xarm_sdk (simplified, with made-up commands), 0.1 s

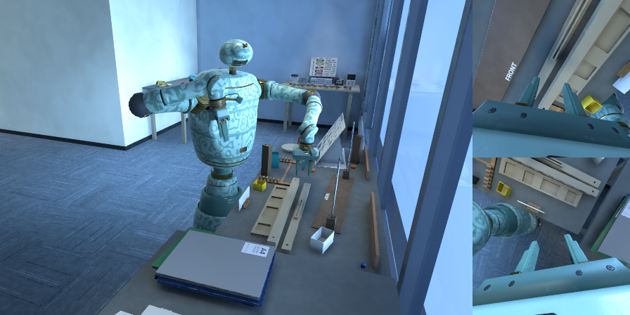R 320 -341 380, 10 16 -98, 84 -55 0, 51. L 498 22 155, 0 1 -100, -81 -58 0, 45. Base. Camera 1132 -1256 744, -59 73 -35, 77 64 2
right.set_servo_cartesian([319.9, -340.5, 380.3, -179.9, -11.1, 56.9])
right.set_gripper_position(398)
left.set_servo_cartesian([498.4, 21.7, 155.3, -180.0, 0.5, -54.5])
left.set_gripper_position(351)
base.move(0.0, 0.0, 0.0)

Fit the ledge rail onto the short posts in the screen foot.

right.set_servo_cartesian([319.7, -340.2, 380.5, -179.9, -11.1, 56.9])
left.set_servo_cartesian([498.3, 21.8, 155.4, -179.9, 0.5, -54.5])
base.move(0.8, -0.8, -5.9)
